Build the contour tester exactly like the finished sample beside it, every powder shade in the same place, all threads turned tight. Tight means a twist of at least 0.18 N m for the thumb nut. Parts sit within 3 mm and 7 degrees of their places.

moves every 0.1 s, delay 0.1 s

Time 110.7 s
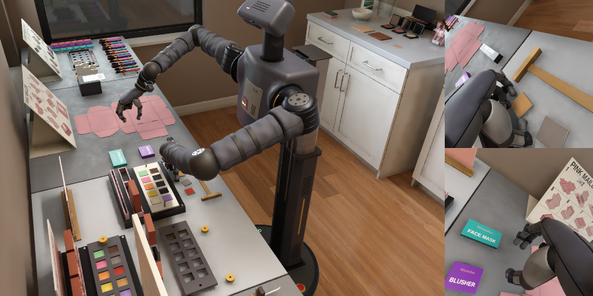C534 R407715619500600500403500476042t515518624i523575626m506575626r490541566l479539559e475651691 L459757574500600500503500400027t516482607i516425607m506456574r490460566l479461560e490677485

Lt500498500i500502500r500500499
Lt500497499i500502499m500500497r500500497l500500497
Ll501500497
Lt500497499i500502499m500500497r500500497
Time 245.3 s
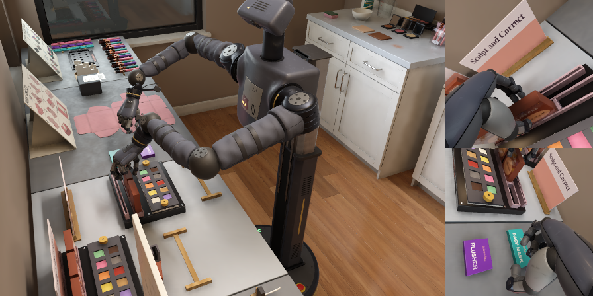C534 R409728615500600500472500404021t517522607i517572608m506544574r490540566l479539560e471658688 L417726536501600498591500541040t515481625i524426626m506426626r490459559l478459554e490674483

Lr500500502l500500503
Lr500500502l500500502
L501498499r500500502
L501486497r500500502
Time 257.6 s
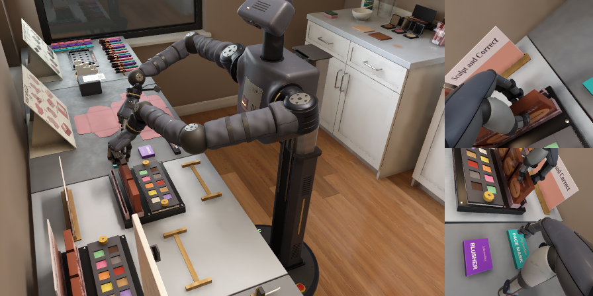C534 R409728615500600500472500404093t515492624i524600626m506600625r490540566l479539560e471658688 L408726558501600499591499540019t515471625i524438625m506438626r490457556l478459551e482668506

Rt500511500i500491499m500488500 Lt500503500i500497500m500497500
Rt500512500i500488500m500488500 Lt500504500i500496500m500496500
Rt500513500i500487500m500488500 Lt500509499i500490500m500489499r500501502l501502502
Rt500511500i500488500m500488500 Li500490500m500490499r500502506l501502505
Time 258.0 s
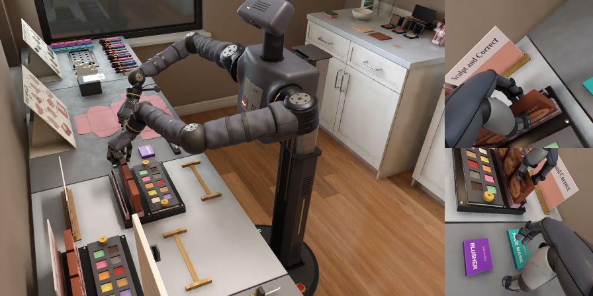C534 R409728615500600500472500404062t515508624i523585625m506584625r490540566l479539560e471658688 L408726558501600499591499540025t515475625i524434625m506435626r490457556l478459551e482668506

Rt500510500i500488500m500488500 Lt500505500r500501504l500502505
Rt500509500i500489500m500489500
Rt500510500i500496500m500495500 Lr500500502l500500502
Rt500503500i500496500m500497500
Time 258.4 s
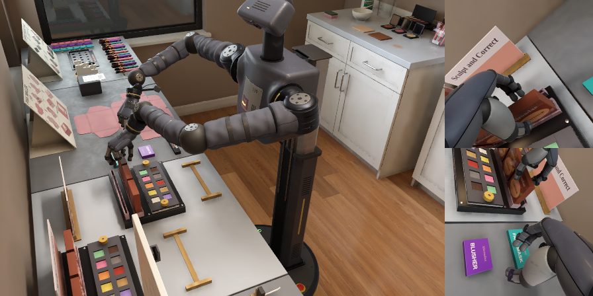C534 R409728615500600500472500404033t515521625i523569625m506569625r490540566l479539560e471658688 L408726558501600499591499540043t515482625i524425625m507425625r490459561l478461556e482668506

Rt500504500 L500500499r500500502l501500502
Rt500505499i500497500m500496499l500500499 Lr500500502
R500499499t500502500i500499500m500499500l501500500 L501498499r500500502l500500502
R496490490500502500500 L503487494r500500502
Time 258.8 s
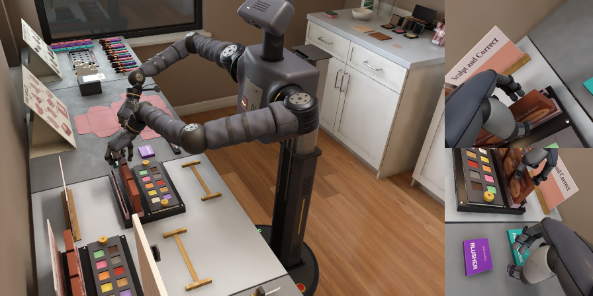C534 R409728615500600500472500404024t515527625i523565625m506566625r490540566l479539560e471658688 L408726558501600499591499540043t515482625i524424625m507425625r490459563l479461558e482668506

R492481479500506500500i500501500 L507474486
R487480465500509500500 L514473472501499500500r500501501e504484465
R483483455500511501500 L520480459501498500500
R481485450500513501500e471509473 L523488452500497500500r500501501
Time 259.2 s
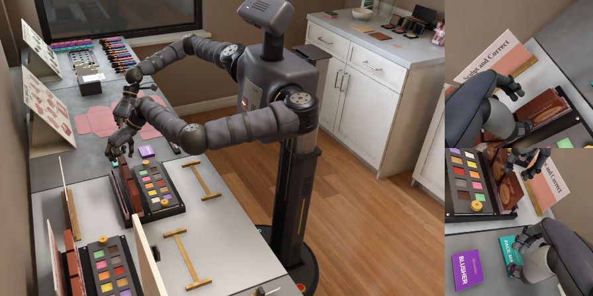C534 R406722606500600500464500407023t515528625i523565625m506565625r490540566l479539560e466659684 L411717552501600499591500541043t515482625i524424625m507425625r490459565l478461560e483663497

R481487449499513501500e470505470 L524494450
R481488450499513501500e470506466 L525497451500498499500
R480488451499513501500 L525498451500498499500
R481489451499513501500 L525499451501498500500
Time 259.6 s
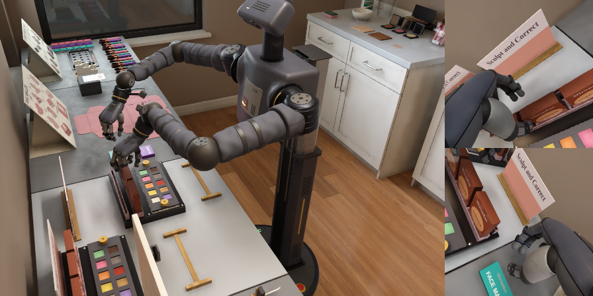C534 R397716584499600500447499415023t515528625i523566625m506565625r490540566l479539560e453663671 L422714530500600499590500544043t515482625i524424625m507425625r490460566l478461560e491662475

R481489450499513501500 L525502451501498500500e533498459
R481490449499513501500 L525503451500497499500e534496463
R481490450500513501500 L524503451e536497466
R481491451500513500500 L524505452500498500500e539498468
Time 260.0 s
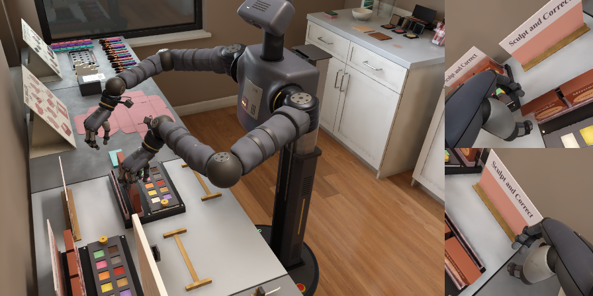C534 R388711561498600499431498427023t515528625i523566625m506565625r490540566l479539560e442665652 L433714509500600500588500547043t515482625i524424625m507425625r490460566l478461560e505661457

R480492450499513501500 L525505452500498500500
R480492450499512501500 L525505451500498500500
R481492450500512501500 L524506451500498500500
R481494450499513501500 L524507452500498500500
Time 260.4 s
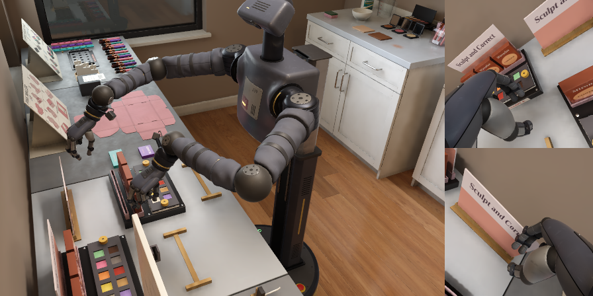C534 R379707539498600498419497442023t515528625i523566625m506565625r490540566l479539560e435664627 L443716487500600500587500550043t515482625i524424625m507425625r490460566l478461560e524661444

R481496452499513501500 L524507452500498500500e544495484
R485502462500510501500 L525508453500498500500e544494487
R490507475500506501500 L525508452500497500500e542497491
R495507489499503501500 L524510453e539497494
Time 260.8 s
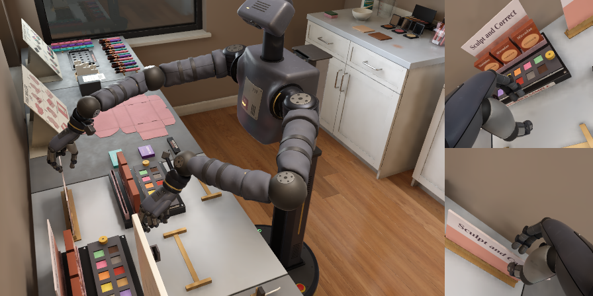C534 R371705519497600499410496457023t515528625i523566625m506565625r490540566l479539560e437661599 L454719465500600500585500552043t515482625i524424625m507425625r490460566l478461560e544659436

R498503498 L522511456500498500500
L517514468
R500501501500500500500 L510516481500499500500
L504512491
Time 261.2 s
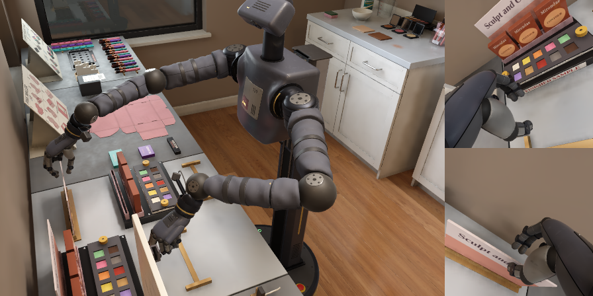C534 R370707516496600498408495460023t515528625i523566625m506565625r490540566l479539560e438662594 L464725447500600501584500555043t515482625i524424625m507425625r490460566l478461560e559659434

hold
hold
R500499501
hold
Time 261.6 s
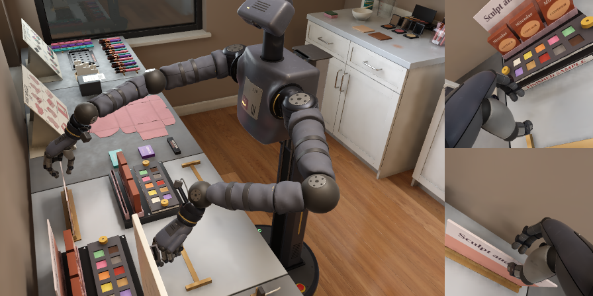C534 R370707516496600498408495460023t515528625i523566625m506565625r490540566l479539560e438662594 L465728444500600501583500555043t515482625i524424625m507425625r490460566l478461560e561659434

hold
R499509500
R498518501
R498521500
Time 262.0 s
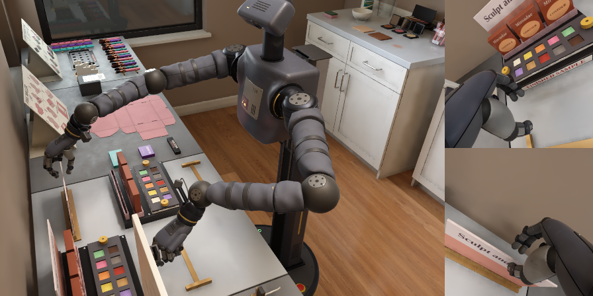C534 R370709516496600498408495460023t515528625i523566625m506565625r490540566l479539560e439662594 L465728445500600500583500555043t515482625i524424625m507425625r490460566l478461560e561659434

R499517500
R500510500
hold
hold
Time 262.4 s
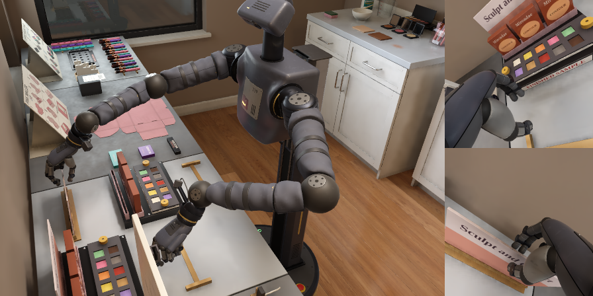C534 R369716516496600498408496460023t515528625i523566625m506565625r490540566l479539560e440666593 L465728445500600500583500555043t515482625i524424625m507425625r490460566l478461560e561659434

hold
R500500500
Rt500505500i500496500m500496500
Rt500506500i500495500m500495500
Rt500506500i500495500m500495500
Rt500505500i500495500m500495500
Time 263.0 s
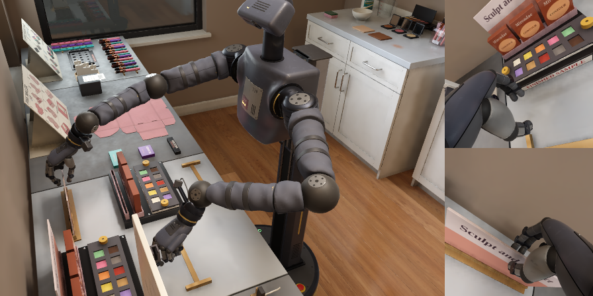C534 R369716516496600498408495460016t515532625i523562625m506562625r490540566l479539560e440666593 L465728445500600500583500555043t515482625i524424625m507425625r490460566l478461560e561659434

Rt500505500i500495500m500495500
Rt500505500i500495500m500495500
Rt500505500i500495500m500495500
Rt500506500i500495500m500495500
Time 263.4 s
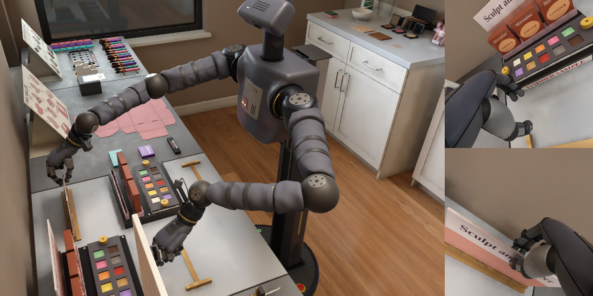C534 R369716516496600498408495460005t515537625i524557626m506556626r490540566l479539560e440666593 L465728445500600500583500555043t515482625i524424625m507425625r490460566l478461560e561659434

Rt500506498i500498499m500498498
Rt501514494i499496497m500495496r500500498l500500498
Rt502520491i498492496m499492495r500500497
Rt502520491i498490496m499490495r500500497l500500497
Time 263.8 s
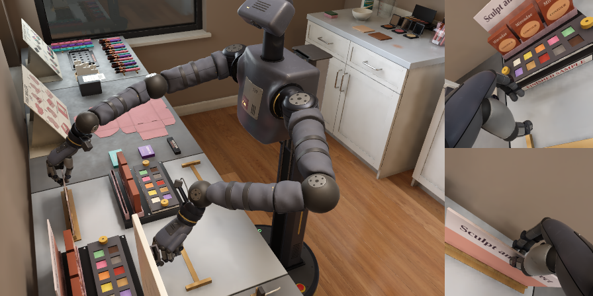C534 R369716516496600498408495460000t515540625i524555625m507555625r490540566l479539559e440666593 L465728445500600500583500555043t515482625i524424625m507425625r490460566l478461560e561659434

Rt502519492r500500497
Rr500500497l501500498
Rr500500497l501501498
hold
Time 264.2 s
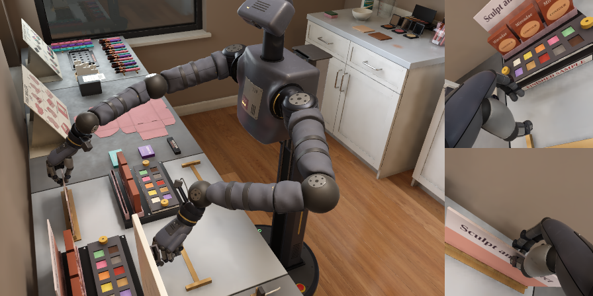C534 R369716516496600498408495460000t515540624i525554625m506554625r490540562l479539556e440666593 L465728445500600500583500555043t515482625i524424625m507425625r490460566l478461560e561659434

Rr500500497l500500498
hold
Ri497491496r500501497l500500498
hold
R501499501
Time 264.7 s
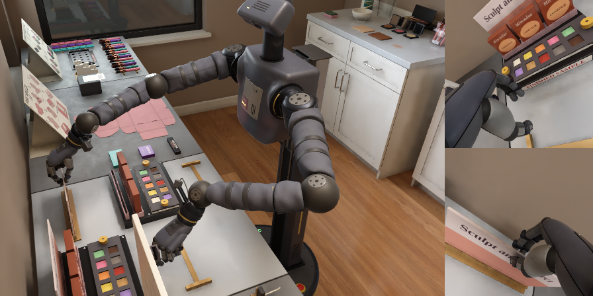C534 R369716516496600498408495460000t515540624i524554625m506554625r491541557l479540553e440666593 L465728445500600500583500555043t515482625i524424625m507425625r490460566l478461560e561659434

Rr499501499l500501499
hold
hold
R501491500r500502499l500501499
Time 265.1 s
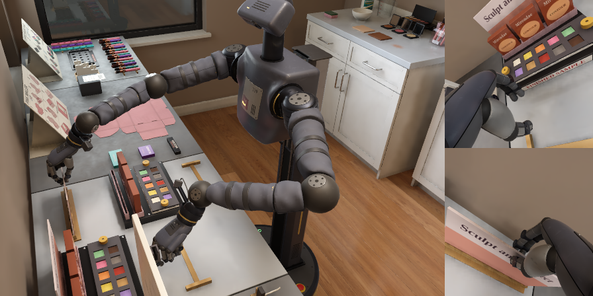C534 R369716516496600498408495460000t515540624i524554625m506554625r490542556l478541552e439666594 L465728445500600500583500555043t515482625i524424625m507425625r490460566l478461560e561659434

R502482501
R508476503e494488512
R517476506501501500500e493488519
R529477511502501501500e492491528
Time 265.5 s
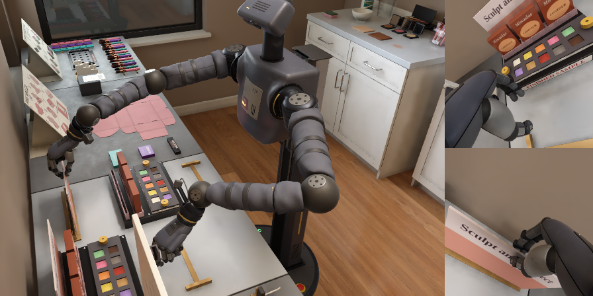C534 R372708517496600498408495460000t515541624i524554625m506554625r490543556l478542551e438663596 L465728445500600501583500555043t515482625i524424625m507425625r490460566l478461560e561659434

R539480515502500501500e492493533
R545483518502500500500
R546484518502500500500
R546487517502499500500
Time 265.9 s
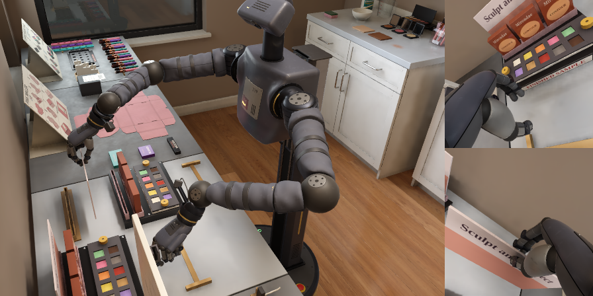C534 R389700523494600501408495461000t515541624i524554625m506554625r490543556l478542551e435660610 L465728445500600500583500555043t515482625i524424625m507425625r490460566l478461560e561659434

R544492516502499500500
R534500512502500500500
R521507508
R509507504501500499500
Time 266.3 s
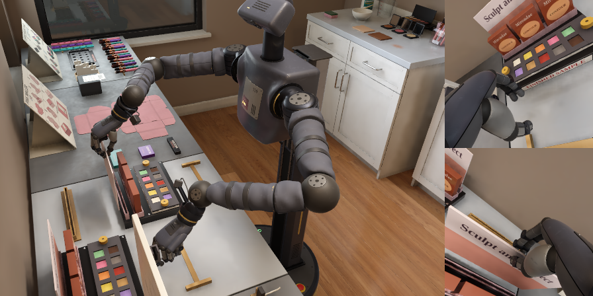C534 R406698530492600503409494460000t515541624i524554625m506554625r490543556l478542551e434660619 L465728445500600501583500555043t515482625i524424625m507425625r490460566l478461560e561659434

hold
hold
hold
R504501501e500498501
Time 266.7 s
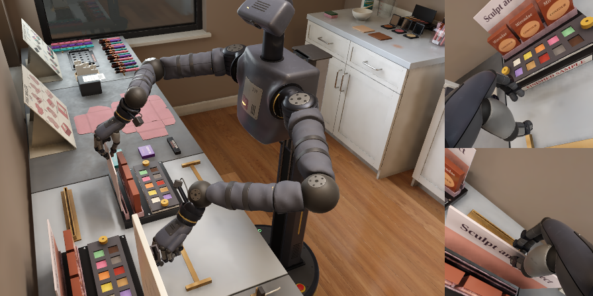C534 R407699530493600504408495460000t515541624i524554625m506554625r490543556l478542551e434661620 L465728445500600500583500555043t515482625i524424625m507425625r490460566l478461560e561659434

R507503502501499500500e500498502
R507504502e500501502
R505504502e500502502
hold
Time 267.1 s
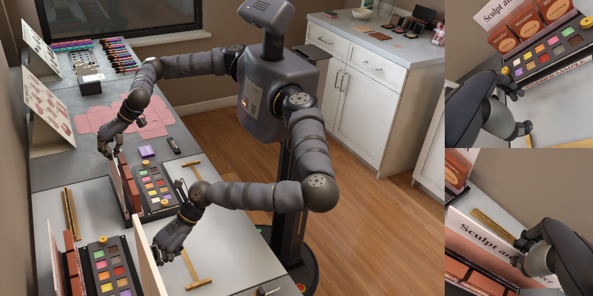C534 R409701531493600504409496459000t515541624i524554625m506554625r490543556l478542551e435661620 L465728445500600500583500555043t515482625i524424625m507425625r490460566l478461560e560659434

hold
hold
R500500500
R501502501
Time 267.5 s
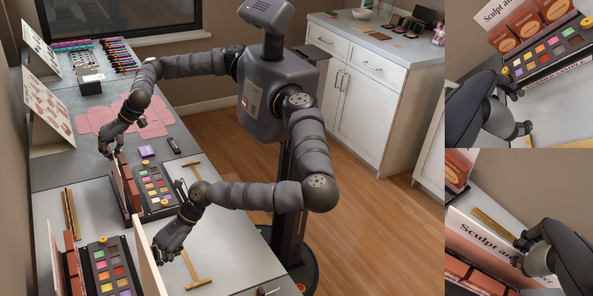C534 R409701531493600504409496459000t515541624i524554625m506554625r490543556l478542551e435661620 L465728445500600500583500555043t515482625i524424625m507425625r490460566l478461560e561659434

R501504501
R500505500
R500505500
R500505499
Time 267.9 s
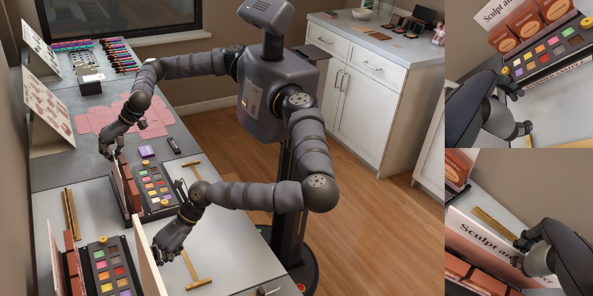C534 R410703531493600505409496459000t515541624i524554625m506554625r490543556l478542551e435662621 L465728445500600500583500555043t515482625i524424625m507425625r490460566l478461560e561659434

R500505499
R500505500
R500505501
R500505502499500499500
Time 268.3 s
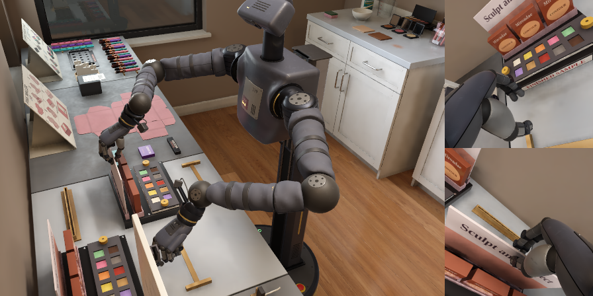C534 R409705531493600505409496459000t515541624i524554625m506554625r490543556l478542551e435663620 L465728445500600500583500555043t515482625i524424625m507425625r490460566l478461560e561659434

R499505502
R499505502498500499500
R499505502
R499504503498500499500
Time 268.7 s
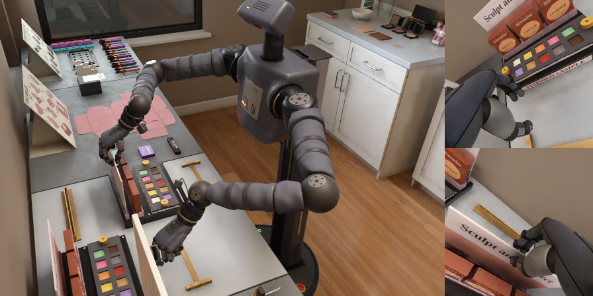C534 R409708532495600502409496459000t515541624i524554625m506554625r490543556l478542551e435665622 L465728445500600500583500555043t515482625i524424625m507425625r490460566l478461560e561659434

R499504503498500499500
R498504503498500499500
R498503502498500500500
hold
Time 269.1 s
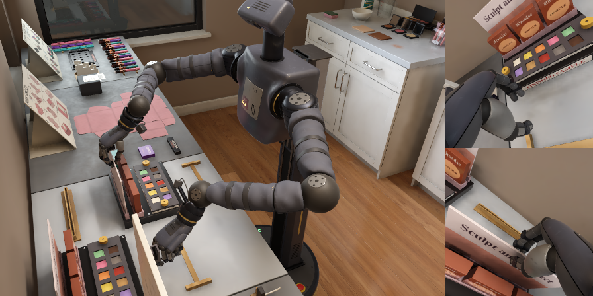C534 R409710533496600500409496459000t515541624i524554625m506554625r490543556l478542551e436666624 L465728445500600500583500555043t515482625i524424625m507425625r490460566l478461560e561659434

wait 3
Rt502514494i498493497m499492496
Rt501505498i499498499m500497499
Rt500499500i500501500m500501500
Rt500498500i501502500m500502500
Rt500497500i500503500m500503500
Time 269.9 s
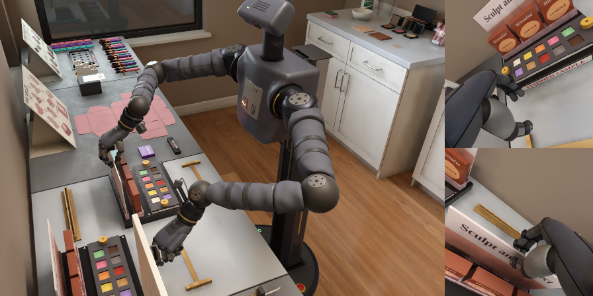C534 R408710533496600499409496459002t515539624i523556625m506555625r490543556l478542551e436667625 L465728445500600500583500555043t515482625i524424625m507425625r490460566l478461560e561659434

Rt500498500
Rt500498500i500501500m500502500r500499501l500499501
Rr500499502
Rt500499500r500498506l501498505
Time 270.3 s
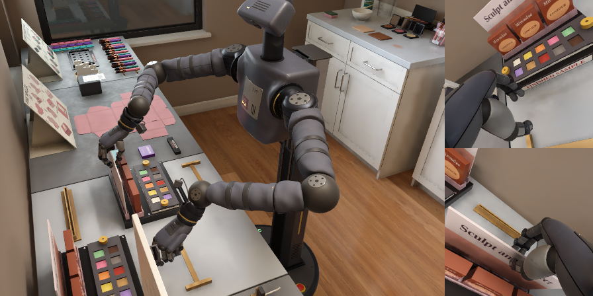C534 R408710533496600499409496459007t515536624i524558625m506558625r490543556l478541551e436667625 L465728445500600500583500555043t515482625i524424625m507425625r490460566l478461560e561659434

Ri500501500r500499504l501499503
Rt500499500r500499507l501499505
Rr500499505l500499504
Rr500499503l500499504
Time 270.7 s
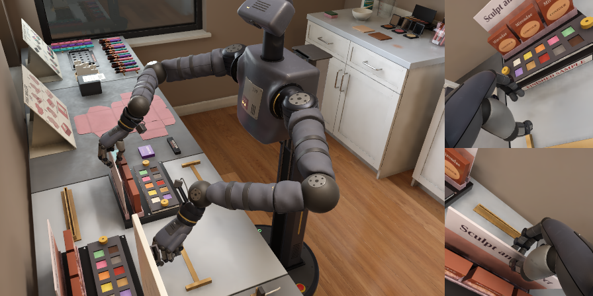C534 R408710533496600499409496459009t515535624i524559625m506558625r490541563l479539557e436667625 L465728445500600500583500555043t515482625i524424625m507425625r490460566l478461560e561659434

Rr500500502
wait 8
R500501500
hold
hold
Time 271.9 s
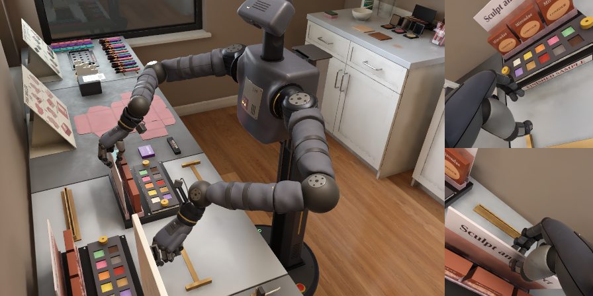C534 R408710533496600499409496459009t515535624i524559625m506558625r490540566l478539559e436667625 L465728445500600500583500555043t515482625i524424625m507425625r490460566l478461560e561659434

hold
Rt500492500i500508500m500509500
hold
hold
Rt500497500
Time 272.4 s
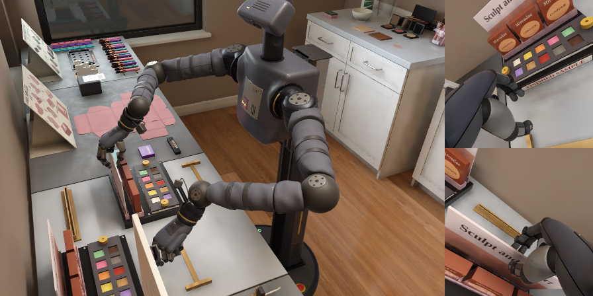C534 R408710533496600499409496459021t515529624i524565625m506565625r490540566l478539559e436667625 L465728445500600500583500555043t515482625i524424625m507425625r490460566l478461560e561659434

hold
hold
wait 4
R500485501t500493500i500508500m500507500
R502470504
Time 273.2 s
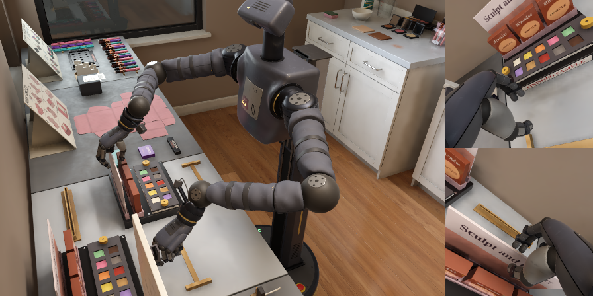C534 R408710533496600499409496459026t515526624i524567625m506567625r490540566l478539559e436667625 L465728445500600500583500555043t515482625i524424625m507425625r490460566l478461560e561659434

R506464516e498480514
R510465528
R512465534
R513468534
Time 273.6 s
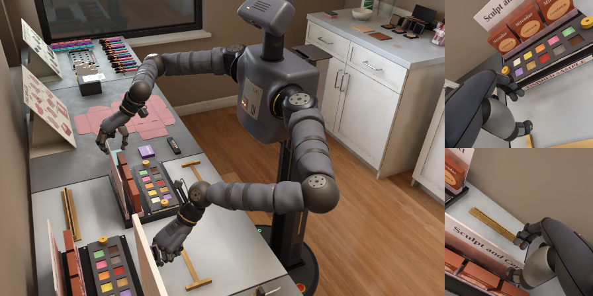C534 R411696539495600499409495459040t515520624i524575625m506574625r490540566l478539559e435660631 L465728444500600501583500555043t515482625i524424625m507425625r490460566l478461560e561659434

R511477529
R508487521
R504494511
hold
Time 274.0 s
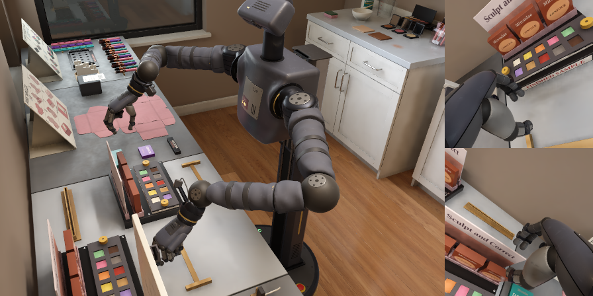C534 R416686552495600499409495459040t515519624i524575625m506574625r490540566l478539559e437656642 L465728445500600500583500555043t515482625i524424625m507425625r490460566l478461560e561659434

R500500500
hold
hold
hold
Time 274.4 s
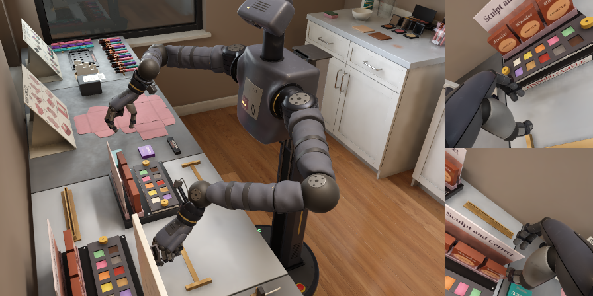C534 R416685552496600499409496459040t515519624i524575625m506574625r490540566l478539559e437655643 L465728445500600500583500555043t515482625i524424625m507425625r490460566l478461560e561659434

hold
hold
hold
hold
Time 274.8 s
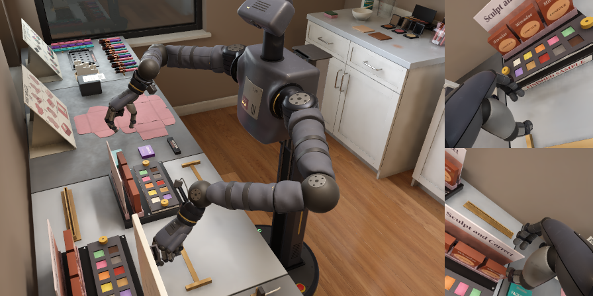C534 R416685553496600499409496459040t515519624i524575625m506574625r490540566l478539559e437655643 L465728445500600500583500555043t515482625i524424625m507425625r490460566l478461560e561659434

hold
hold
hold
hold
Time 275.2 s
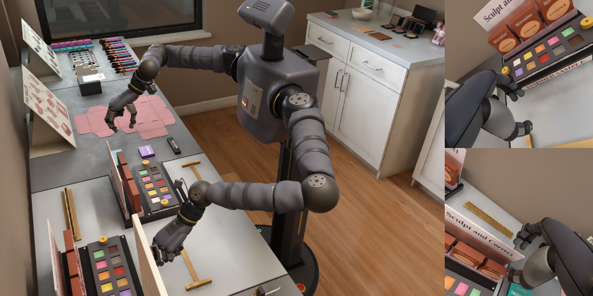C534 R416685553496600499409496459040t515519624i524575625m506574625r490540566l478539559e437655643 L465728445500600500583500555043t515482625i524424625m507425625r490460566l478461560e561659434

done
